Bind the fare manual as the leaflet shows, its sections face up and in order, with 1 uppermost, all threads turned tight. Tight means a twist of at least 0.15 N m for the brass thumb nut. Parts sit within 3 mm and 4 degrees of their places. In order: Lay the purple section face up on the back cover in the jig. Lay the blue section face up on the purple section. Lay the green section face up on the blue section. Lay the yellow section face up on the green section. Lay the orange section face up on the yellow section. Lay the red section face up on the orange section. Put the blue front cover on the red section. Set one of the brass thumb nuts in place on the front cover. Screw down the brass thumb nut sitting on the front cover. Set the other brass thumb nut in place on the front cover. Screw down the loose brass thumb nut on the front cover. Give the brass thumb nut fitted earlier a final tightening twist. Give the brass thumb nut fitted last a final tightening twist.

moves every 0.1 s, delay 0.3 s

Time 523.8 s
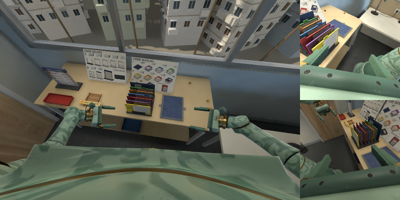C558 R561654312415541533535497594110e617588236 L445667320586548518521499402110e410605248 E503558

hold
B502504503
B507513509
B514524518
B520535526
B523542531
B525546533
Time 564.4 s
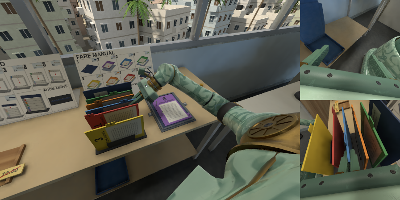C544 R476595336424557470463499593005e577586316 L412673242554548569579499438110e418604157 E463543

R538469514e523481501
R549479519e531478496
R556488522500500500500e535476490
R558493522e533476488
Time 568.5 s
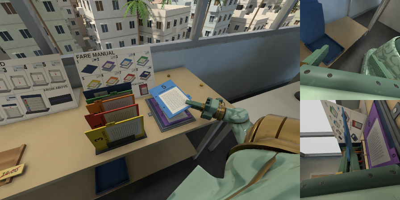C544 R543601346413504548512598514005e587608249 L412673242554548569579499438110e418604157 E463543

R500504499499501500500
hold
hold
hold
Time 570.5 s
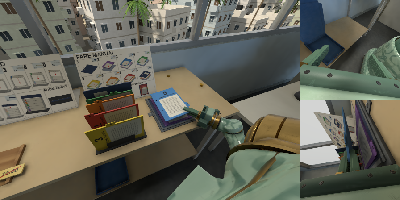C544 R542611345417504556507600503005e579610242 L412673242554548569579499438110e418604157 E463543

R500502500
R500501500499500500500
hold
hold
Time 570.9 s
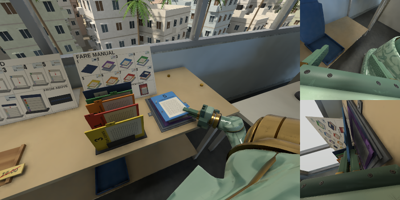C544 R542612345418513555510599491005e582610243 L412673242554548569579499438110e418604157 E463543

R501499500500500500521
hold
hold
hold
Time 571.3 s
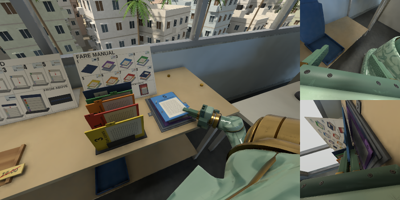C544 R542613345418514555510599490005e582609243 L412673242554548569579499438110e418604157 E463543

R500500500500500500524
R501500499
R504499499
R513499496
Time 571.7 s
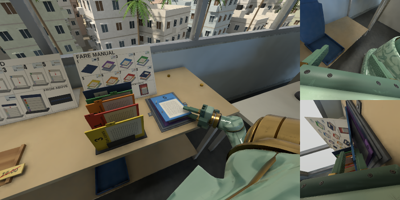C544 R542612345418514555510599490026e582609243 L412673242554548569579499438110e418604157 E463543

R521499494
R527499492
R530498491501499500500
R527489491504496498500
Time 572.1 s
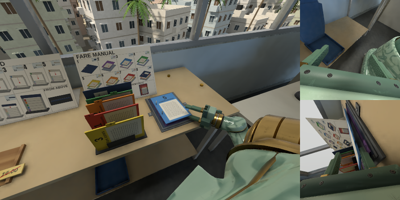C544 R546612344418514555510599490050e583609242 L412673242554548569579499438110e418604157 E463543

R522477492509493497500
R509468495513489495500
R496464498517486494496e517492519
R484469502518484494500e512496525
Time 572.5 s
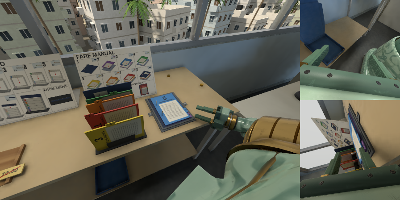C544 R557610341416514553512599493050e590605241 L412673242554548569579499438110e418604157 E463543

R476478504518484494492
R469486506518484494500
R464491507518484493497
R463493508518485493500
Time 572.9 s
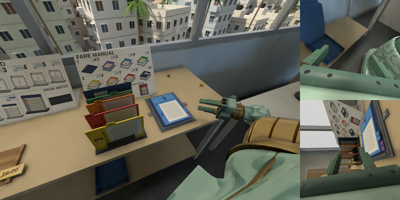C544 R555596340407510536519595523049e597601248 L412673242554548569579499438110e418604157 E463543

R463493508518485494496
R463494508518484494500
R464494508518485493496
R464494508518485493500
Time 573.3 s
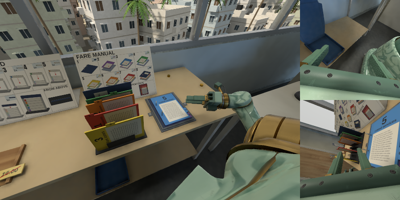C544 R539592343402512516519582553034e600600262 L412673242554548569579499438110e418604157 E463543

R464494508518485493496e493490542
R464495509518485493500
R464495509519485494496
R465495509519485494500
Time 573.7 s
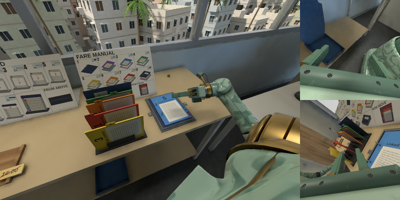C544 R523589347402520497510563577026e600597280 L412673242554548569579499438110e418604157 E463543

R466495509518485493500
R465495509518485493500
R465495510518485493500e474482538
R465494510518485493500e470483536
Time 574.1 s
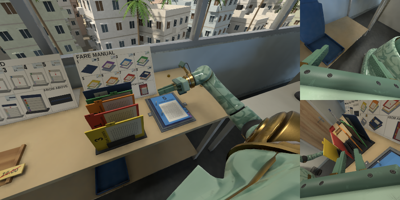C544 R507587351407533481494538592022e595590299 L412673242554548569579499438110e418604157 E463543

R467494510518486494500e468483532
R471495509516488495500
R476496507513490496500
R486498504507495497500
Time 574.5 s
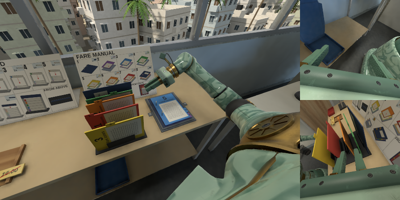C544 R492585355417548471474513596022e584581316 L412673242554548569579499438110e418604157 E463543

R496499501503499499500
hold
hold
R491506497
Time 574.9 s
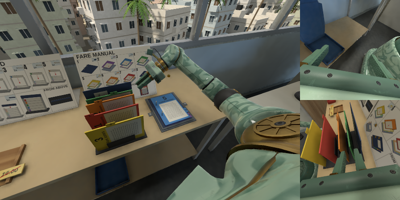C544 R484584357424557469463500593022e574576324 L412673242554548569579499438110e418604157 E463543

R481514493
R474519490
R472521489500500500497
R477517491
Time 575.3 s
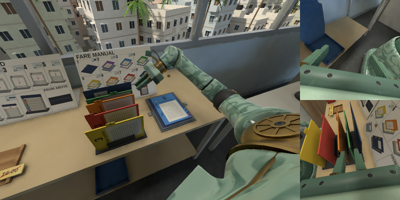C544 R481586356424557470463500593022e573577324 L412673242554548569579499438110e418604157 E463543

R485511494
R494504497
R499501499
hold
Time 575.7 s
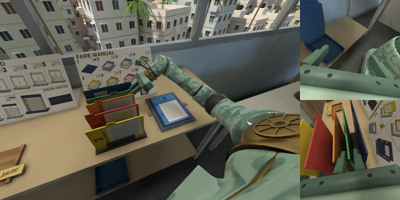C544 R471594352424557470463500593019e566582323 L412673242554548569579499438110e418604157 E463543

R500500499500500500481
R500499499
hold
hold
hold
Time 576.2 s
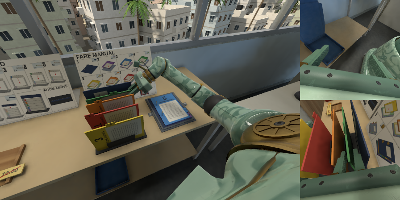C544 R470595352424557470463500593008e565583323 L412673242554548569579499438110e418604157 E463543

hold
R507487502
R516474506
R527468510
R537469514e521483503
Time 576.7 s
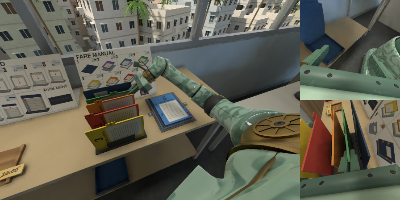C544 R470594352424558470463500593005e565582323 L412673242554548569579499438110e418604157 E463543

R548478518e526484500
R555488521
R558492522
R558493522499501500500
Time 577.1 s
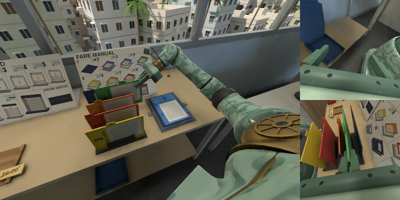C544 R483581357424558470463499593005e572576325 L412673242554548569579499438110e418604157 E463543

R557496518496503502500
R555499513492507504500
R541502504487511505500e524500483
R526506495484513507500
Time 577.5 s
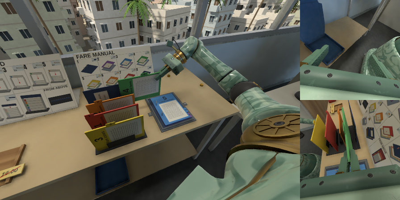C544 R508578367423556470464501593005e585567323 L412673242554548569579499438110e418604157 E463543

R515508490482514508500
R511508489481515508500
R510508488482515508500
R511509488482515508500
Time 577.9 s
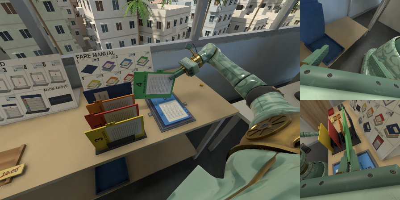C544 R524580368413543474480518596005e596566316 L412673242554548569579499438110e418604157 E463543

R511508489482514508500
R511508489482514508500
R511509489482515508500
R511509489482515509500
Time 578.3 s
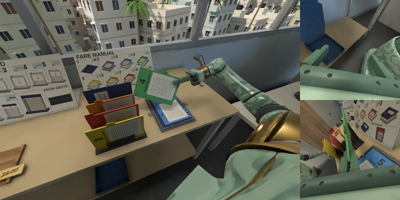C544 R528583364405529485497540592005e603576304 L412673242554548569579499438110e418604157 E463543

R510509489483514509500
R509510489483514508500
R509512489482515508500
R508512488482515509500
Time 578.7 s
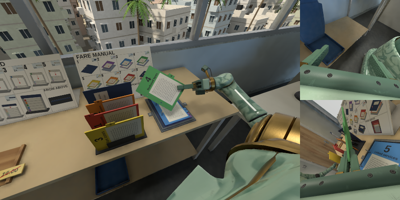C544 R533587359401515501510564576005e604588288 L412673242554548569579499438110e418604157 E463543

R508513488483514509500
R507513488483514508500
R507514488483514508500
R507514487483514509500
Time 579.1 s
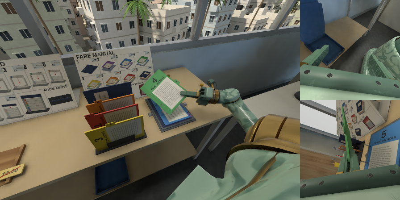C544 R537593354403505524517586549005e603596271 L412673242554548569579499438110e418604157 E463543

R507515487483515509500e485509461
R507516488484514508500e485506464
R505517491488510505500e488503475
R503517495493505503500
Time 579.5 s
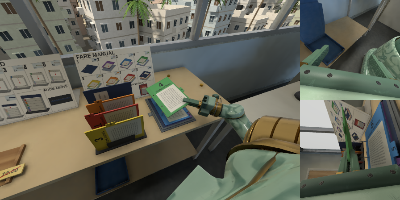C544 R540600348410502544513597521005e599601254 L412673242554548569579499438110e418604157 E463543

R501511498497502502500
R500504499
hold
hold
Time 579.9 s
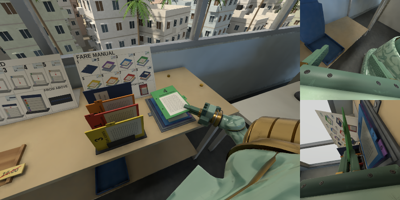C544 R542607345417505555508600503005e593603243 L412673242554548569579499438110e418604158 E463543

hold
R500502500
R499505500
R499505500
R500503500
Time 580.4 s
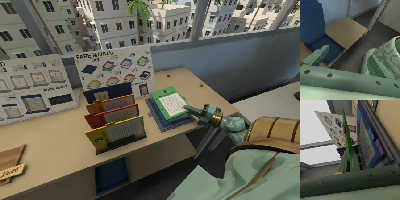C544 R542608345417505555508600503005e593603242 L412673242554548569579499438110e418604158 E463543

R501503500
R500503500
R500503500497501500500
R500504500494501499500
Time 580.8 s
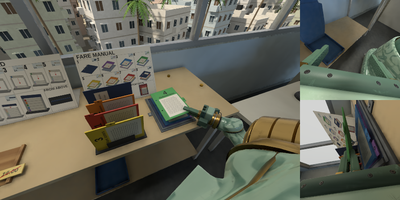C544 R542610345417505555508600503005e592604242 L412673242554548569579499438110e418604158 E463543

R500504500494501498500
R500503501494500498500
R500504501495500497500
hold
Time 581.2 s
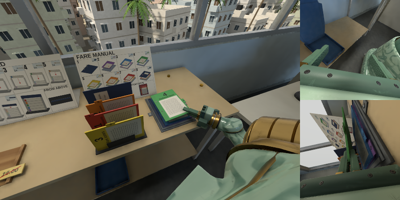C544 R542612345417508556508600498005e593603243 L412673242554548569579499438110e418604158 E463543

hold
hold
R500499500500500500521
hold
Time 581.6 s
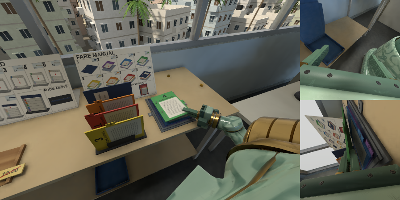C544 R542613346418513555511599493005e596601243 L412673242554548569579499438110e418604158 E463543

hold
hold
R502499499500500501516
R503499499
R508500497
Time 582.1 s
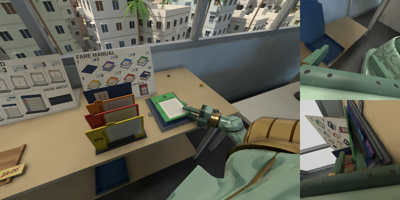C544 R542613346418514555511599492026e596601243 L412673242554548569579499438110e418604158 E463543

R517500495
R524499493
R529499492
R529494491502498499500
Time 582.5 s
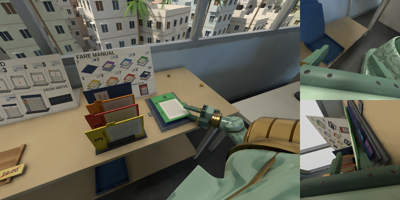C544 R544613345417513555510599492042e596601243 L412673242554548569579499438110e418604157 E463543

R525484491506495497500
R516473493511491496500
R504465495515487495500
R492466495517485494497
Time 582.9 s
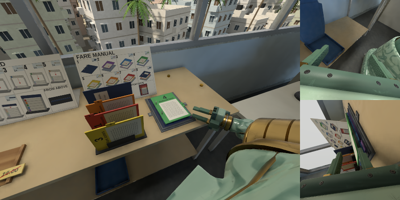C544 R555612342417513554511599494042e599597240 L412673242554548569579499438110e418604158 E463543

R483473493518484493500
R477482491518484493500
R472488490518484494500e502502517
R471492490518484494495
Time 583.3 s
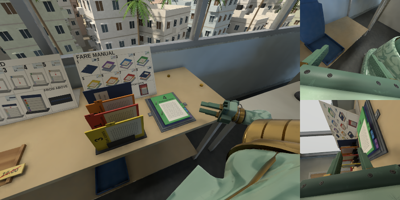C544 R558598339409510541518597517039e606592244 L412673242554548569579499438110e418604158 E463543

R471493490518485493500
R471494489518485493497
R471494489518484494500
R471494489518484494497
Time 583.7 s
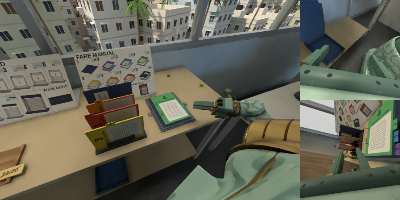C544 R547592335403511521520586548034e608592251 L412673242554548569579499438110e418604157 E463543

R471495489518485493500
R472495489518485493497
R472494490517484493500
R472494490517484493500
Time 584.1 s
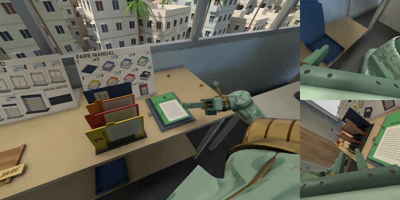C544 R534590330401517502513567573028e610590260 L412673242554548569579499438110e418604157 E463543

R473495490518485493500
R473495490518485494500
R472495490518485494500
R473495492518485493497
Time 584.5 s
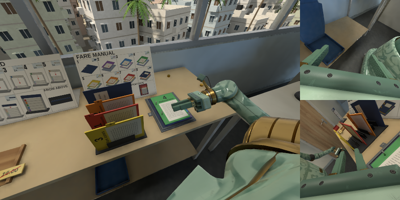C544 R521587325406529485499544590025e611586274 L412673242554548569579499438110e418604157 E463543

R473494492518485493500
R475495492516486494500e490477539
R480496493514488495500
R487496496510492497500
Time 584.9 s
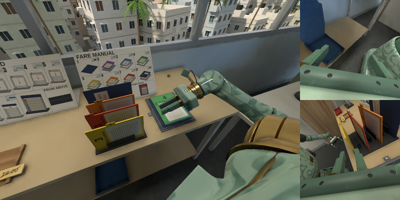C544 R510586321413542475483521596025e610579290 L412673242554548569579499438110e418604157 E463543

R494498499
R499499500
hold
hold
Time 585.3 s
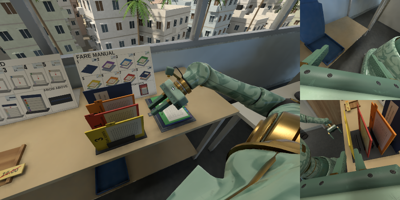C544 R500584318424557470463500593022e606569305 L412673242554548569579499438110e418604157 E463543

R490506496
R480514492500501500500
R474519490
R473520489
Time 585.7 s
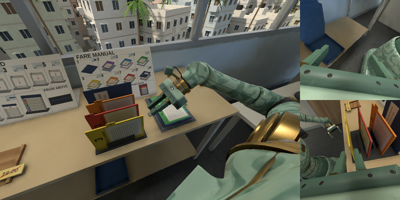C544 R500584318424557470463500593022e606569305 L412673242554548569579499438110e418604158 E463543

R478516491
R485511494
R492505497
hold
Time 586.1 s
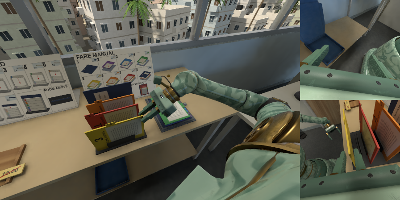C544 R489592314424557470464500593022e599574309 L412673242554548569579499438110e418604157 E463543

hold
R500500500500500500478
hold
hold
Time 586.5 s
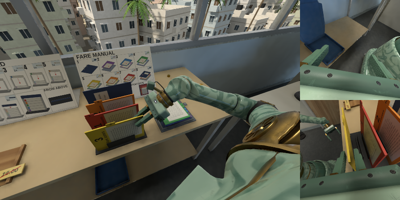C544 R485595312424557470464500593022e596578310 L412673242554548569579499438110e418604157 E463543

hold
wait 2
R507487502
R516474506
R528469511499501501500e522477494
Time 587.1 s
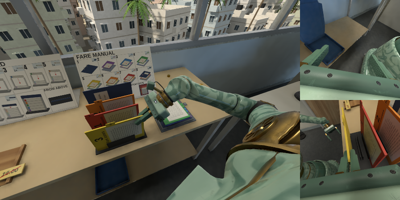C544 R485595312424557470464500593005e596578310 L412673242554548569579499438110e418604158 E463543

R537470514497502502500e528480483
R545478517496504502500e527494472
R550488519495504502500
R555493521494504502500
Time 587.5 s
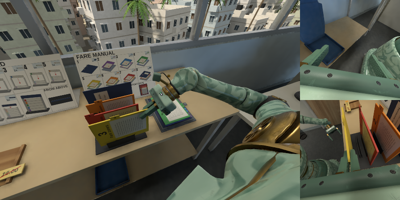C544 R490588314424557470464500593005e601571309 L412673242554548569579499438110e418604157 E463543

R557494522494505502500
R557495522492506503500
R556496523490508504500
R547500521487511506500
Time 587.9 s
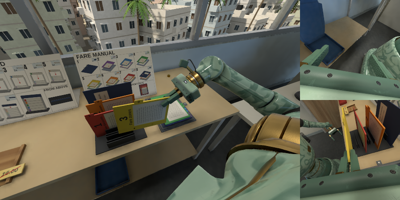C544 R514579324420552471470506595005e611572295 L412673242554548569579499438110e418604157 E463543

R535505516484514507500
R522508512483515508500
R513510509482515508500
R508512508481515508500
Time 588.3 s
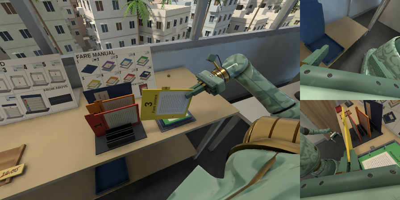C544 R537577333413542474481519596005e615575285 L412673242554548569579499438110e418604157 E463543

R507512508482516508500
R507512507482516508500
R507511507482515509500
R505512507482515509500
